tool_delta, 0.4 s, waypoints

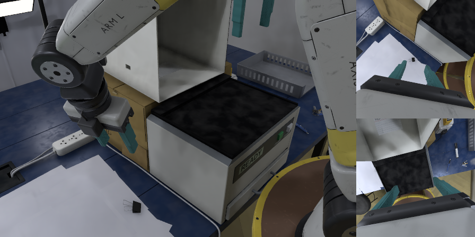R 190 244 785, 0 100 0, 72 0 69, 110. L -127 410 513, 13 92 37, 94 0 -34, 58. Camera 689, 0 56 83, 100 0 0

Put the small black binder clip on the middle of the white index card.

R500500500 L489491571478517541500
